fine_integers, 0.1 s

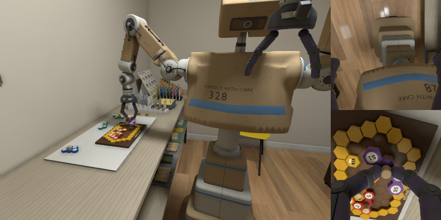R -14 -563 90, 0 0 -100, -31 95 0, 9, tips 0 -13 145, 0 13 146. L 270 85 411, 0 0 -100, 0 -100 0, 126, tips 0 75 146, 0 -74 147. Base. Camera 771 -41 455, -89 -33 -33, -35 94 0
-1391,-56271,9030,-4913,31010,-31,907,0,-1275,14545,0,1292,14612,27030,8531,41107,-31412,-2,39,12610,0,7455,14602,0,-7402,14657,0,0,0

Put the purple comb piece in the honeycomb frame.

-2893,-56060,7490,-3579,31183,-16,0,0,-71,14037,0,-556,13743,27029,8506,41119,-31413,-1,12,12610,0,7455,14602,0,-7402,14657,-4,-1,-1
